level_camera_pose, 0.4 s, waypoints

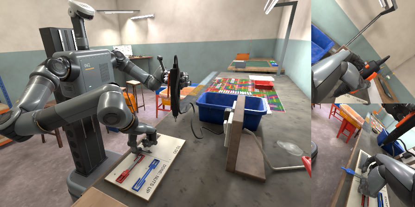R -60 360 466, 3 100 -4, 68 1 73, 7, tips 17 30 107, 25 63 109, 6 44 75, -13 40 67. L 66 149 595, -30 2 -95, -95 1 30, 40, tips 16 -18 124, 26 -75 124, 6 -75 125, -13 -39 59. Base. Camera 370, -2 37 93, 100 5 0
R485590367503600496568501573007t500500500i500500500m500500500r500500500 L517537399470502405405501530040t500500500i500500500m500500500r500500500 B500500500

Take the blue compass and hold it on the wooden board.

R485590366503600496568501573007i500501500m500500499r500500501 L517537399470502405405501530024t503481497i498511498m500508498r500499500
